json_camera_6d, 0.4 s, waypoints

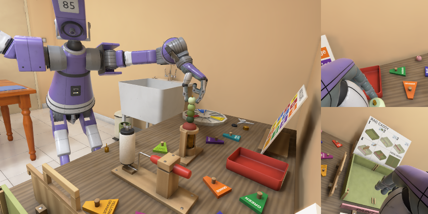R -485 -155 454, -5 96 27, 55 25 -79, 96, tips 15 -12 123, 21 106 124, 4 106 125, -13 107 122. L 118 -29 679, -18 98 -1, -90 -16 41, 14, tips 14 -26 124, 15 -67 125, 6 -44 68, -10 -41 60. Base. Camera 1144, 5 -96 -27
{"right": {"position": [-0.485, -0.155, 0.454], "rotation": [0.831, -0.114, 0.544, 0.554, 0.255, -0.793], "gripper": 0.096, "thumb": [0.015, -0.012, 0.123], "index": [0.021, 0.106, 0.124], "middle": [0.004, 0.106, 0.125], "ring": [-0.013, 0.107, 0.122]}, "left": {"position": [0.118, -0.029, 0.679], "rotation": [-0.398, -0.082, -0.914, -0.899, -0.163, 0.406], "gripper": 0.014, "thumb": [0.014, -0.026, 0.124], "index": [0.015, -0.067, 0.125], "middle": [0.006, -0.044, 0.068], "ring": [-0.010, -0.041, 0.060]}, "base": [0.000, 0.000, 0.000]}

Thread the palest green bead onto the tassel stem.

{"right": {"position": [-0.485, -0.155, 0.454], "rotation": [0.831, -0.114, 0.544, 0.554, 0.255, -0.793], "gripper": 0.096, "thumb": [0.015, -0.012, 0.123], "index": [0.021, 0.106, 0.124], "middle": [0.004, 0.106, 0.125], "ring": [-0.013, 0.107, 0.122]}, "left": {"position": [0.117, -0.028, 0.679], "rotation": [-0.397, -0.077, -0.915, -0.899, -0.170, 0.404], "gripper": 0.000, "thumb": [0.014, -0.031, 0.123], "index": [0.016, -0.062, 0.124], "middle": [0.006, -0.044, 0.068], "ring": [-0.010, -0.041, 0.060]}, "base": [0.000, 0.000, 0.000]}
